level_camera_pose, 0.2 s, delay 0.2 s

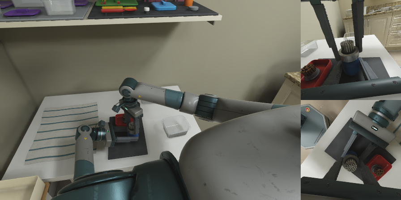R -87 676 597, 0 100 1, -66 0 75, 58. L -82 728 599, 88 37 31, 33 0 -94, 57. Camera 762, 1 63 78, 100 -1 0
R478669399500600501434500575058 L479682400588537531533500406057

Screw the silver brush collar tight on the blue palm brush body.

R478669399500600500471500596073 L479682400588537531533500406047
